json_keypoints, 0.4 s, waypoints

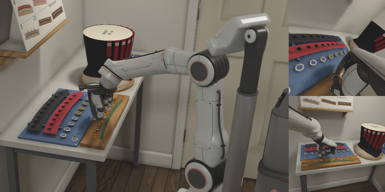R 607 -187 32, 1 -1 -100, 74 -67 1, 0, tips 25 52 155, 26 80 157, 9 62 93, -14 58 83, -31 59 75. Base. Camera -259 1199 955, 38 -81 -45, -89 -45 6
{"arm": {"points": [605.9, -186.4, 151.5, 599.6, -180.5, 31.4, 614.4, -194.0, 31.6], "thumb": [24.7, 52.1, 155.1], "index": [25.7, 80.2, 157.1], "middle": [9.2, 61.9, 93.0], "ring": [-13.9, 58.2, 82.7], "little": [-30.5, 58.8, 74.7]}, "base": [0.0, 0.0, 0.000]}

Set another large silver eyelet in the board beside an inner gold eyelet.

{"arm": {"points": [575.9, -167.9, 151.1, 568.3, -161.7, 31.1, 583.9, -174.3, 31.1], "thumb": [26.7, 67.5, 147.5], "index": [28.8, 65.9, 149.4], "middle": [9.2, 63.9, 89.6], "ring": [-14.8, 60.4, 79.5], "little": [-30.5, 59.5, 72.7]}, "base": [-0.3, 0.6, 0.000]}
